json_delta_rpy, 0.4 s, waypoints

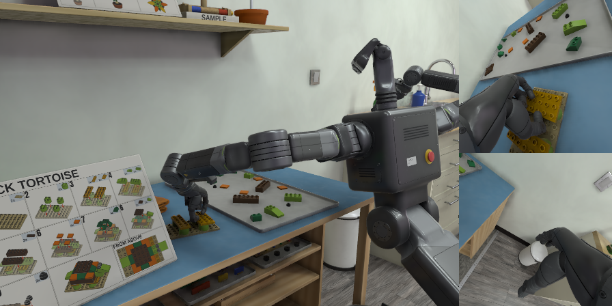R 319 -389 1002, 0 0 -100, 100 0 0, 96, tips 15 -12 123, 21 106 124, 4 106 125, -13 107 122, -28 104 102. L 330 557 768, 0 -4 -100, -57 82 -3, 16, tips 17 -25 106, 18 -68 107, 7 -45 63, -10 -42 56, -22 -42 51. Base. Camera -657 1149 1254, 79 -57 -23, -58 -81 0

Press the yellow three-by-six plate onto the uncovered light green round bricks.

{"right": {"position": {"x": 0.6, "y": 1.4, "z": 1.1}, "rotation": {"roll": -0.1, "pitch": 0.0, "yaw": 0.0}}, "left": {"position": {"x": 0.2, "y": 0.3, "z": 3.8}, "rotation": {"roll": 0.0, "pitch": 0.2, "yaw": 0.0}, "grip": 0.18, "thumb": {"thumb_x": 0.0, "thumb_y": 1.0, "thumb_z": -0.3}, "index": {"index_x": 0.0, "index_y": -1.1, "index_z": -0.3}, "middle": {"middle_x": 0.0, "middle_y": 0.5, "middle_z": 0.6}, "ring": {"ring_x": 0.0, "ring_y": 1.0, "ring_z": 0.0}, "little": {"little_x": 0.4, "little_y": 0.0, "little_z": -0.1}}, "base": {"forward": 0.0, "left": 0.2, "turn_left": 0.0}}
